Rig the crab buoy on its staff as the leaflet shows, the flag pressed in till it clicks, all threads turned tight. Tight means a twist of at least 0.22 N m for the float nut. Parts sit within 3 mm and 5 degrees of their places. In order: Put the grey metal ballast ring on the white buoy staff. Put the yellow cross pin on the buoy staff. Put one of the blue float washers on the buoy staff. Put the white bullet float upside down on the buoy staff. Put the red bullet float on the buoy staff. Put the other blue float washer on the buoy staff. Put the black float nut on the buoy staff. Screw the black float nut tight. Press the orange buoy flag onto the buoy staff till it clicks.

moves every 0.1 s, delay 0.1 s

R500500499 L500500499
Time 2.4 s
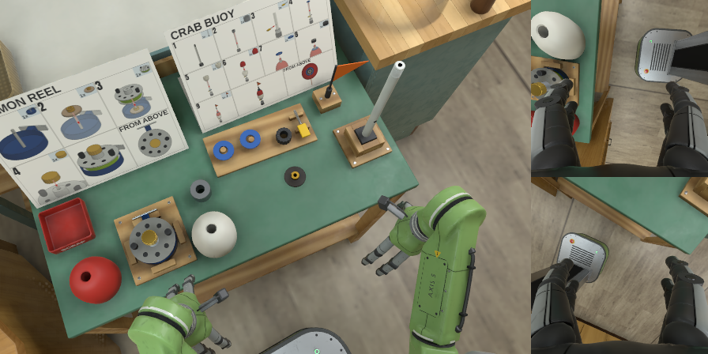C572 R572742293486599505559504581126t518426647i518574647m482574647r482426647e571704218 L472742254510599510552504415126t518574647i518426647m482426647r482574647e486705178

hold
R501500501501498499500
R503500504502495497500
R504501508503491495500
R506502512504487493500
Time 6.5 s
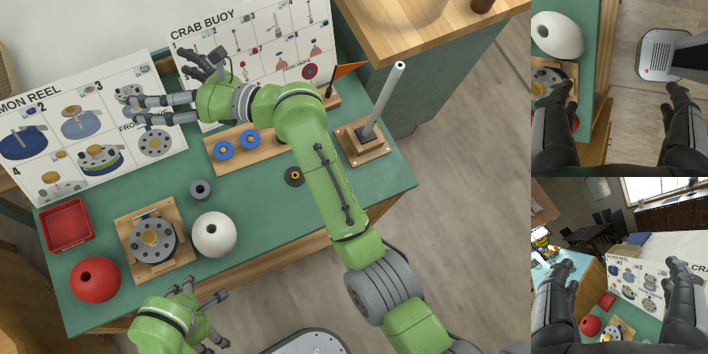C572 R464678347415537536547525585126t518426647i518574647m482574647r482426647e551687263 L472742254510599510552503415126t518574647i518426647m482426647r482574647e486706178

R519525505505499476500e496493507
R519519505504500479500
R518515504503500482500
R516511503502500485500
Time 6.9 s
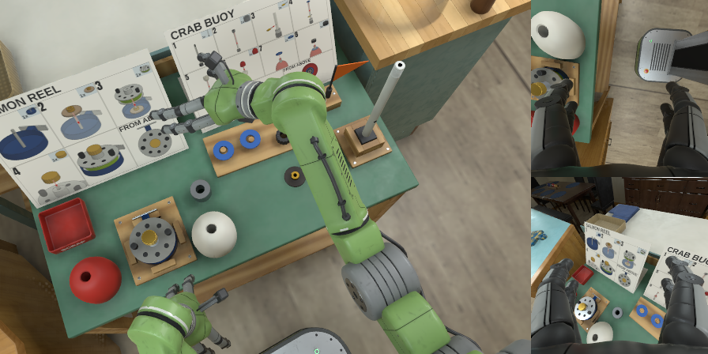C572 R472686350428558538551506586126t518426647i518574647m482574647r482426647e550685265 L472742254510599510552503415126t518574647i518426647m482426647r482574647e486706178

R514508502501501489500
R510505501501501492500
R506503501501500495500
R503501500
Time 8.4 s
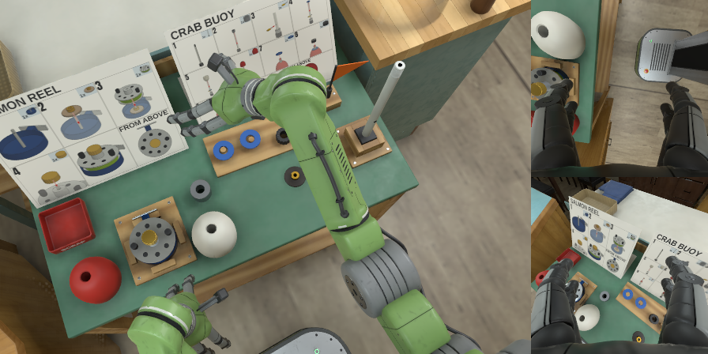C572 R476688350434564539551500586126t518426647i518574647m482574647r482426647e550683265 L472742254510599510552503415126t518574647i518426647m482426647r482574647e486706178

L505500483500487500500
L507500477500482500500
L507499476500481500500
L507499479500483500500
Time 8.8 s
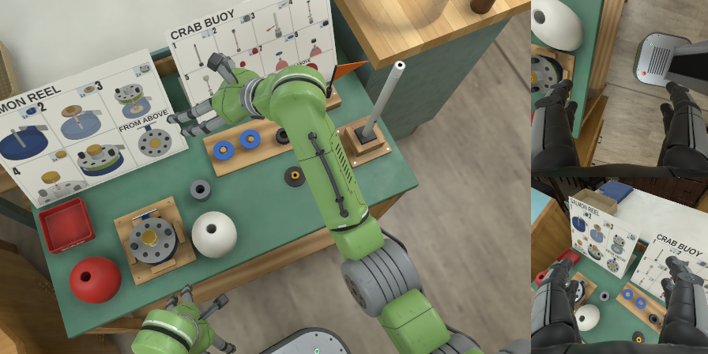C572 R476688350434564539551500586126t518426647i518574647m482574647r482426647e550683265 L474742247508599512567504426126t518574647i518426647m482426647r482574647e488707169

L505500483500487500500e504499483
L503500490500493500500e502498490
Le501498496
hold
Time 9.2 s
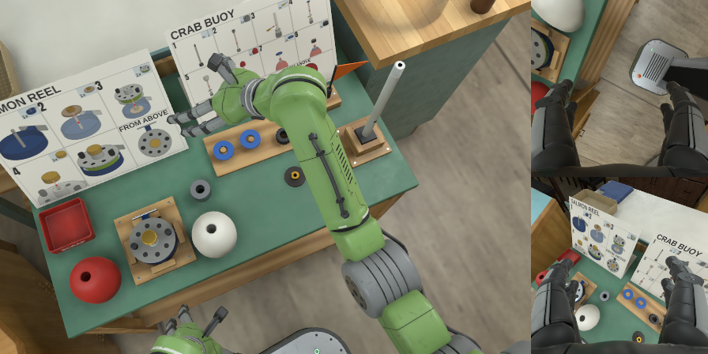C572 R476688350434564539551500586126t518426647i518574647m482574647r482426647e550683265 L475742241506599513578504437126t518574647i518426647m482426647r482574647e489707163

hold
hold
hold
L501500498500499500500
hold
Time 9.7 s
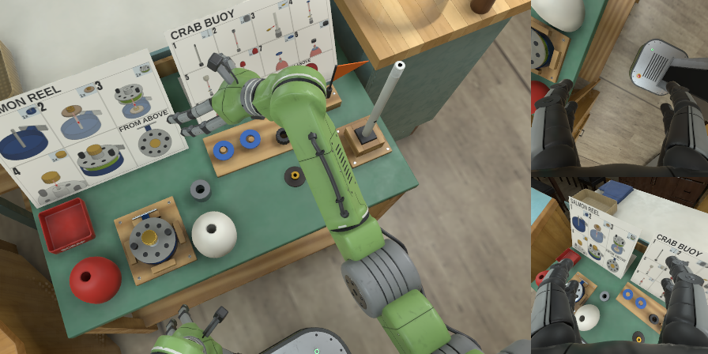C572 R476688350434564539551500586126t518426647i518574647m482574647r482426647e550683265 L475742242506599513578504438126t518574647i518426647m482426647r482574647e489707163

L501499499500500500500
L501499499
hold
hold
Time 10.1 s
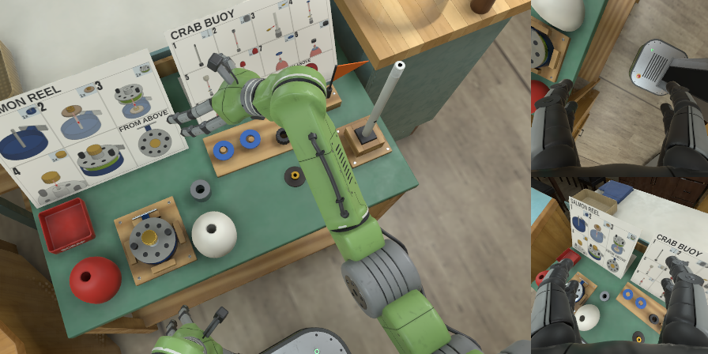C572 R476688350434564539551500586126t518426647i518574647m482574647r482426647e550683265 L475742241506599513578504438126t518574647i518426647m482426647r482574647e489707163

R501501499e499504501 L500501499
R501506499e499509501 L500506499e500506501
R500513499e499515501 L501514499e500513500
R500520499e500520500 L501520499e500519500
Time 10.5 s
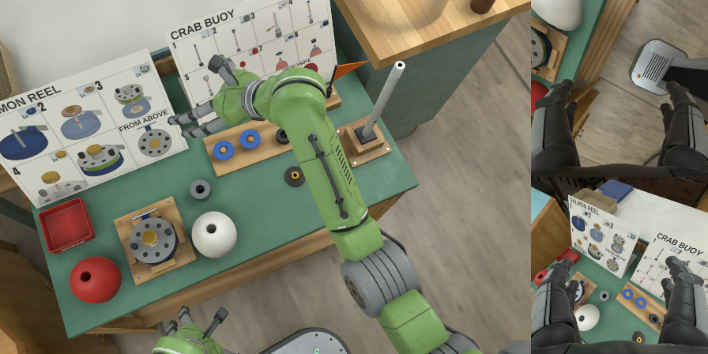C572 R476692350434564539551500586126t518426647i518574647m482574647r482426647e550686266 L476746241506599513578504438126t518574647i518426647m482426647r482574647e489709163

R500526499e500524499 L501526499e500524500
R501526499e500525499 L500527499e500525500
R501525499e500525500 L500526499e500525500
R501524499e500525500 L500524499e500524501
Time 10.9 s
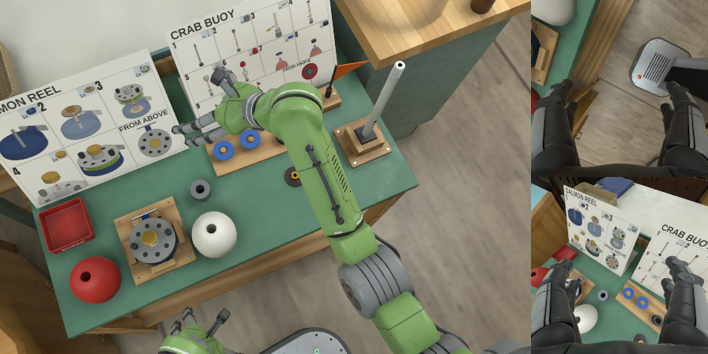C572 R476702350434564539551500586126t518426647i518574647m482574647r482426647e550697265 L475756241506599513578503437126t518574647i518426647m482426647r482574647e489719163

R500524499e500524500 L501524499e500524501
R500523499e500524500 L501524499e500524501
R500522499e500524500 L500523499e500524501
R501521499e500524501 L500522499e500523501
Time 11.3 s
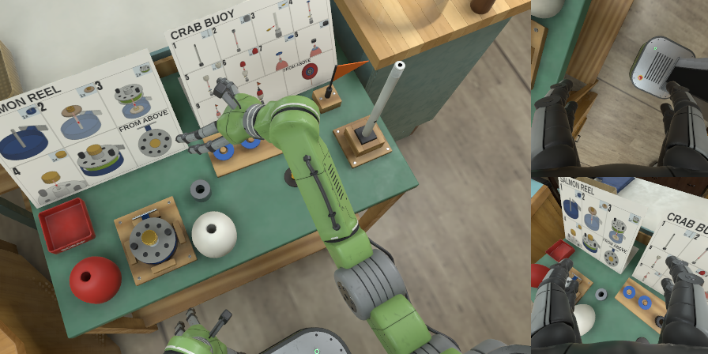C572 R476713350434564539551500586126t518426647i518574647m482574647r482426647e550706265 L475767241506599513578504437126t518574647i518426647m482426647r482574647e489729163

R501522499e500524500 L501523499e500523501
R501520499e500522501 L501521500e499523502
R500515499e499519502 L500515499e499520503
R500507499 L500507499
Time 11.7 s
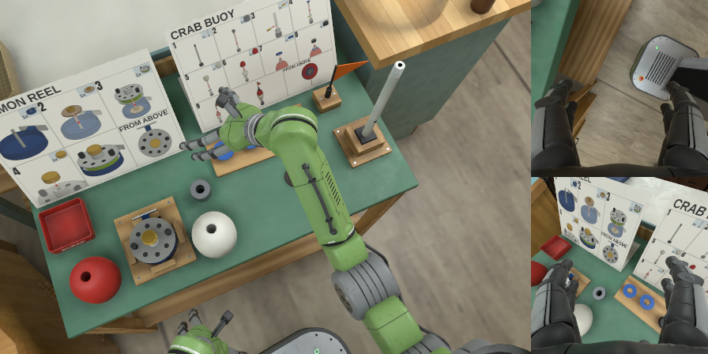C572 R476721350434564539551500586126t518426647i518574647m482574647r482426647e550716266 L475774241506599513578503438126t518574647i518426647m482426647r482574647e489739163

hold
hold
hold
hold
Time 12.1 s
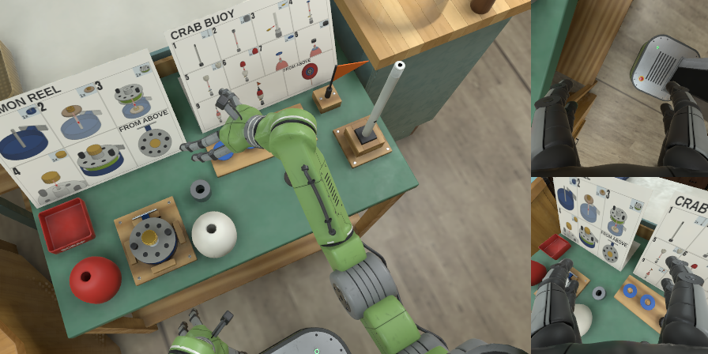C572 R476721350434564539551500586126t518426647i518574647m482574647r482426647e550716266 L475774241506599513578504438126t518574647i518426647m482426647r482574647e489739163

R499508496500496501500t500501500i500499500m500499500r500501500
R498516494501492501500t500507500i500494500m500493500r500507500
R497521492501490502500t500512500i500488500m500488500r500512500
R497520492501490502500t500511500i500489500m500489500r500511500
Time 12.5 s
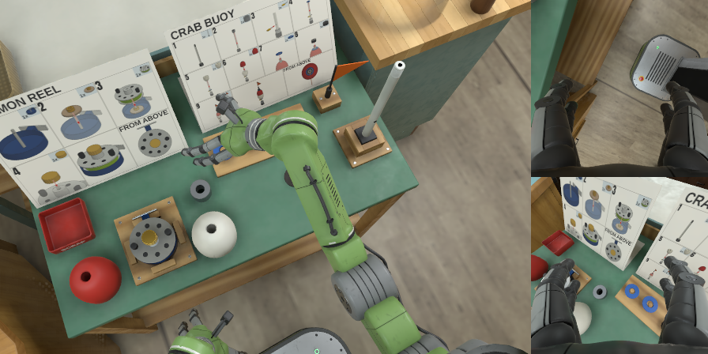C572 R475726348430563534544500590118t518433647i518567647m482567647r482433647e551719265 L475774241506599513578504437126t518574647i518426647m482426647r482574647e489739163

R497521492500490502500t500509500i500489500m500489500r500511500
R497520492500489502500t500506500i500489500m500489500r500511500
R496520492501489502500t500505500i500489500m500489500r500511500
R496520493501490502500t500505500i500489500m500489500r500511500
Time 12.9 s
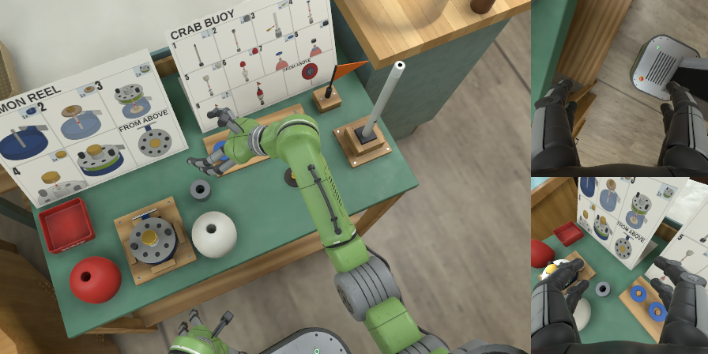C572 R473735345424561523530500596094t518443647i518553647m482553647r482447647e552722265 L475774241506599513578504437126t518574647i518426647m482426647r482574647e489739163

R496520493500490501500t500507500i500489500m500489500r500511500
R496520492500490502500t500508500i500496500m500496500r500504500
R496519492500489502500t500508500i500496500m500496500r500504500
R497521492500489502500t500508500i500497500m500497500r500503500
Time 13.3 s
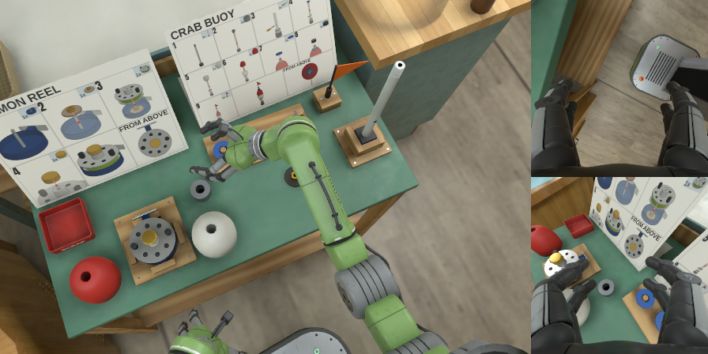C572 R471744342421559512515500599077t518452647i518545647m482545647r482455647e553723266 L475774241506599513578504437126t518574647i518426647m482426647r482574647e489739163

R496519493501490502500i500485498m500485498r500515498
R496520493500490502500t500498500i500499500m500499500r500501500
R496519492500490502500t500502500i500501500m500502500r500498500
R497520492500490502500
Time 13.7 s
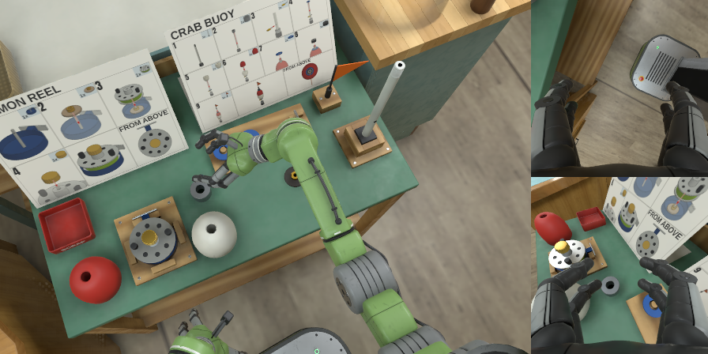C572 R469752339418557500501500600069t518455647i518540647m482540647r482460647e552724269 L475774241506599513578504438126t518574647i518426647m482426647r482574647e489739163

R496520492500490501500
R496520493500489501500i500501500
R496519493500489502500
R497520493500490502500
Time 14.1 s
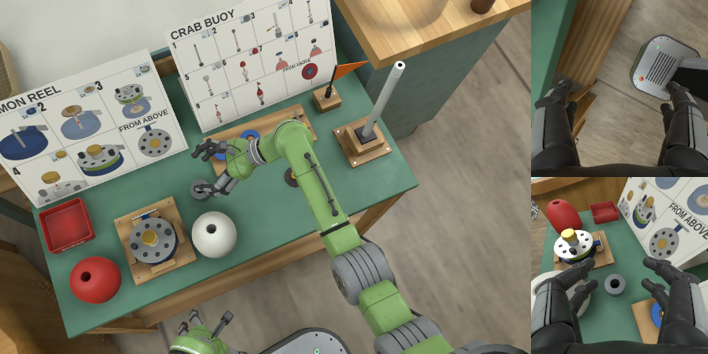C572 R467762336418555486483500599067t518458647i518541647m482542647r482458647e550723273 L475774241506599513578504437126t518574647i518426647m482426647r482574647e489739163

R496519493500491502500
R496517493500491501500
R498510495
R500503497500498500500
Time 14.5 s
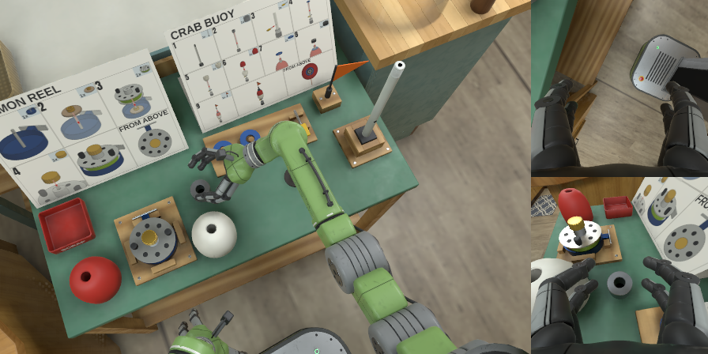C572 R465767333419554478474500597067t518458647i518541647m482542647r482458647e548721278 L475774241506599513578504437126t518574647i518426647m482426647r482574647e489739163

hold
hold
R496508499
R491516498
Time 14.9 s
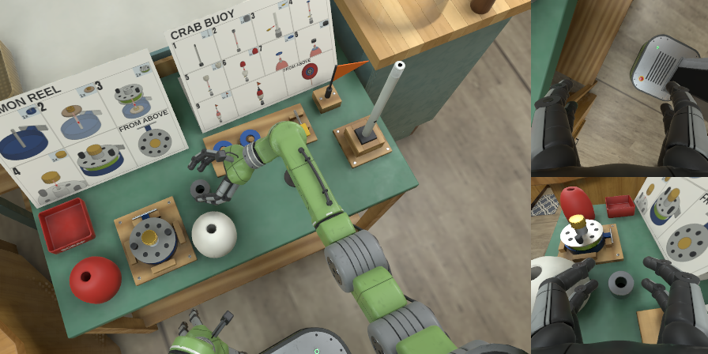C572 R465768333419554478474500596067t518458647i518541647m482542647r482458647e548721278 L475774241506599513578504437126t518574647i518426647m482426647r482574647e489739163

R491519497
R493516498
R497513498
R499511499
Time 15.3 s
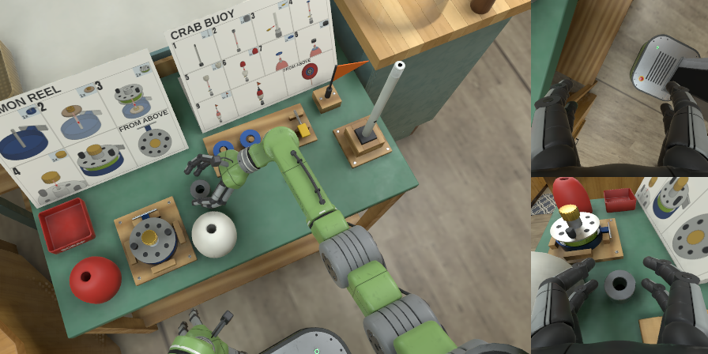C572 R462776333419554478473500596067t518458647i518541647m482542647r482458647e545721280 L475774241506599513578504438126t518574647i518426647m482426647r482574647e489739163

R501507499
hold
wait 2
Rm500491500r500509500
Rm500486502r500514502
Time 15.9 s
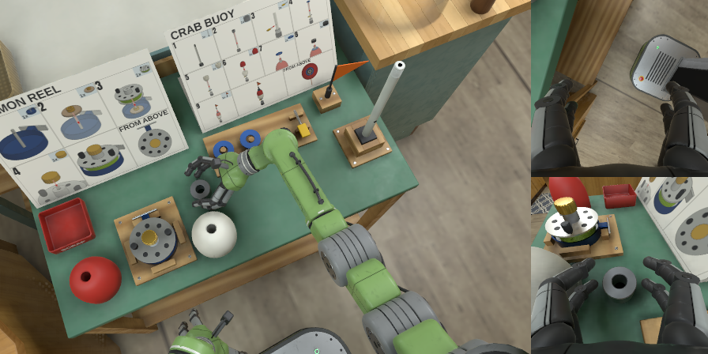C572 R462778333419554478474500596067t518458647i518541647m482542647r482458647e545721280 L475774241506599513578504437126t518574647i518426647m482426647r482574647e489739163

Rm500478497r500522497
Rm500479496r500521496
Rm500479495r500521495
Rm500479494r500521494
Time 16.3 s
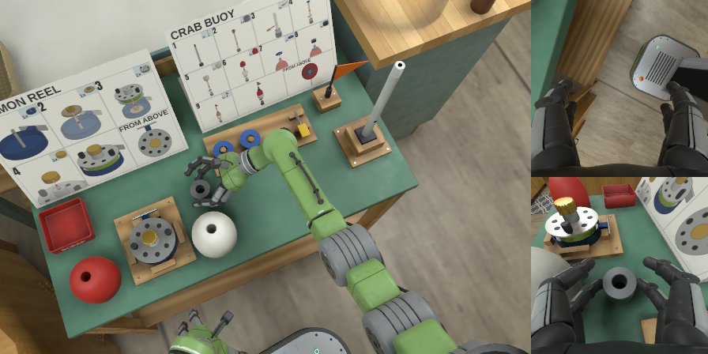C572 R462778333419554478474500596067t518458647i518541647m482530647r482469647e545721280 L475774241506599513578504438126t518574647i518426647m482426647r482574647e489739163

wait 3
R502485499
R504472500500502500500
R512464502501506500500
R524465502500510500500
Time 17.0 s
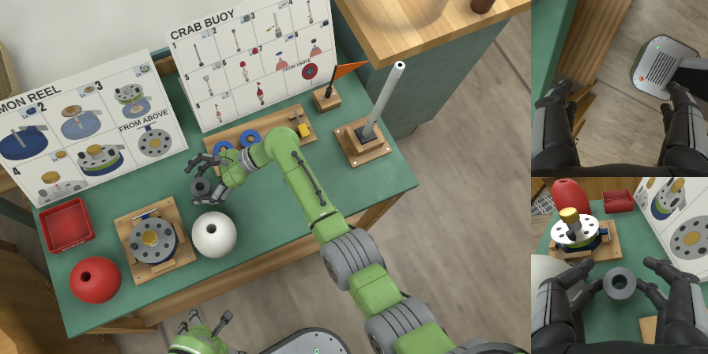C572 R464770333418554481477500597067t518458647i518541647m482530647r482469647e548723276 L475775241506599513578503437126t518574647i518426647m482426647r482574647e489739163

R535464504500514500500
R540463505500517501500
R543464506500518501500e524514471
R543464507500519501500
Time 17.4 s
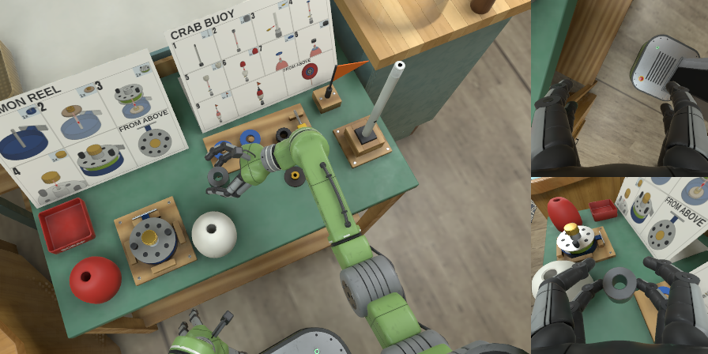C572 R482754336416554503504500600067t518458647i518542647m482530647r482469647e558729263 L476774241506599513578503437126t518574647i518426647m482426647r482574647e489739163

R542464507500519500500
R541463506500519500500
R541462505500519500500
R540462505500519500500
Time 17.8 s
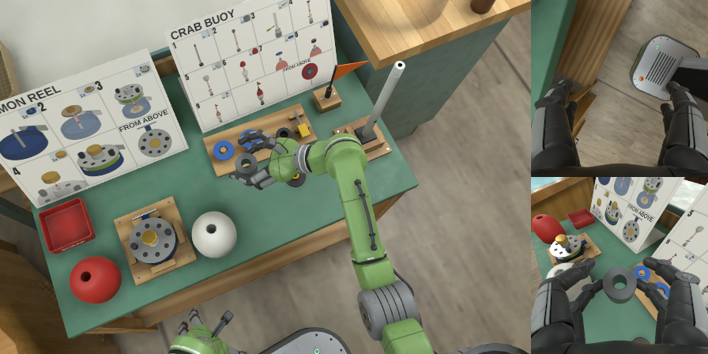C572 R499739340420554526531500595067t518458647i518542647m482530647r482469647e565730253 L475774241506599513578503437126t518574647i518426647m482426647r482574647e489740163

R539461505500519500500
R539460506500519501500
R538459505500519501500
R537459505500519500500
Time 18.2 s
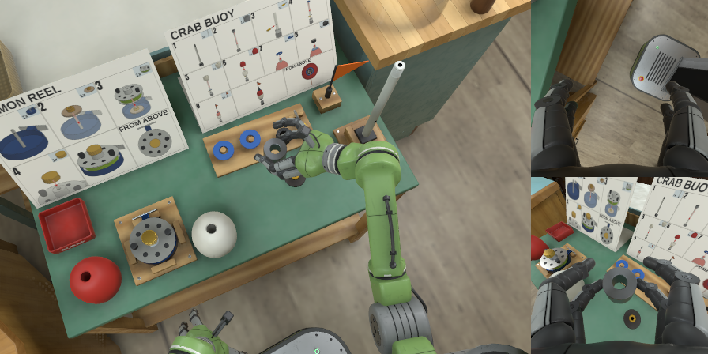C572 R515724343430554546555500583067t518458647i518542647m482530647r482469647e569728247 L475774241506599513578503437126t518574647i518426647m482426647r482574647e489740163

R538460505500519499500
R540462506500520500500
R542465507500520500500
R544467508500520500500
